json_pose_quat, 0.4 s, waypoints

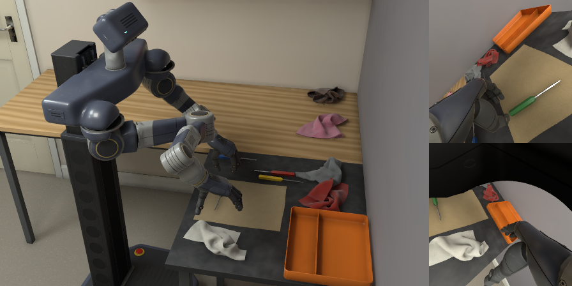R 440 -241 205, 0 0 -100, 82 58 0, 96, tips 15 -12 123, 21 106 124, 4 106 125, -13 107 122, -28 104 102. L 364 115 81, 0 4 -100, -100 -1 0, 32, tips 15 -23 124, 21 -71 125, 3 -70 125, -12 -71 122, -28 -73 109. Base. Camera 761 -1295 1129, -25 81 -54, 96 29 -1
{"right": {"position": [0.440, -0.241, 0.205], "rotation": [0.001, 0.459, 0.888, -0.001], "gripper": 0.096, "thumb": [0.015, -0.012, 0.123], "index": [0.021, 0.106, 0.124], "middle": [0.004, 0.106, 0.125], "ring": [-0.013, 0.107, 0.122], "little": [-0.028, 0.104, 0.102]}, "left": {"position": [0.364, 0.115, 0.081], "rotation": [0.017, -0.710, 0.704, 0.015], "gripper": 0.032, "thumb": [0.015, -0.023, 0.124], "index": [0.021, -0.071, 0.125], "middle": [0.003, -0.070, 0.125], "ring": [-0.012, -0.071, 0.122], "little": [-0.028, -0.073, 0.109]}, "base": [0.000, 0.000, 0.000]}

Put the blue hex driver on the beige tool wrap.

{"right": {"position": [0.440, -0.241, 0.212], "rotation": [0.001, 0.463, 0.886, -0.001]}, "left": {"position": [0.364, 0.115, 0.087], "rotation": [0.015, -0.707, 0.707, 0.012], "gripper": 0.033, "little": [-0.028, -0.072, 0.109]}}
